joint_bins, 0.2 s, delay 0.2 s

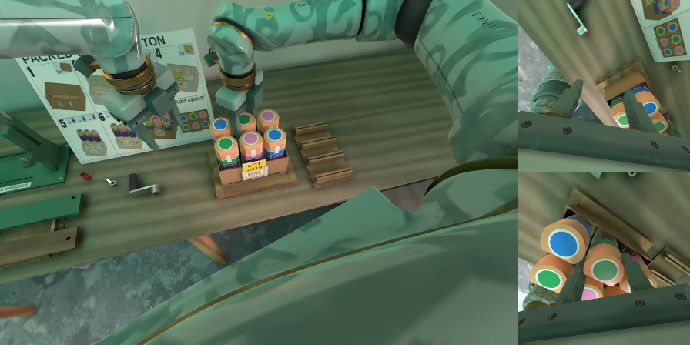R joints 91 39 -97 103 -125 99 2, 459 -177 162, -3 -1 -100, 52 -85 -1, 53. L joints 112 8 -112 88 132 -85 129, 462 -1 227, 0 0 -100, 51 -86 0, 61. Torso joints 366. Base. Camera 114 -31 584, 42 -23 -88, -48 -88 0

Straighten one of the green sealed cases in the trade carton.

127 128 128 127 128 127 128 114 128 128 128 128 128 128 128 142 128 128 128 128
